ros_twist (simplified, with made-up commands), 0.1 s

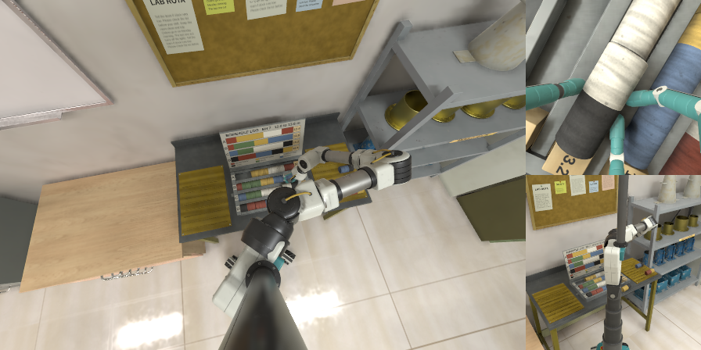R 79 -477 52, 11 15 -98, 71 -71 -3, 36, tips 0 -38 199, 13 13 196, -13 12 196. Base. Head -57 68. Camera 2 -60 1184, 21 -31 -93, -84 -55 0

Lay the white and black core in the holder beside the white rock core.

twist: {linear: {x: -0.001, y: 0.001, z: -0.026}, angular: {x: 0.00, y: 0.00, z: 0.00}}
gripper: {position: 0.021}
thumb: {thumb_x: 0.000, thumb_y: 0.000, thumb_z: 0.000}
index: {index_x: 0.000, index_y: 0.000, index_z: 0.000}
middle: {middle_x: 0.000, middle_y: 0.000, middle_z: 0.000}
cmd_vel: {linear: {x: 0.000, y: 0.000}, angular: {z: 0.00}}
head: {pan: 0.00, tilt: 0.00}
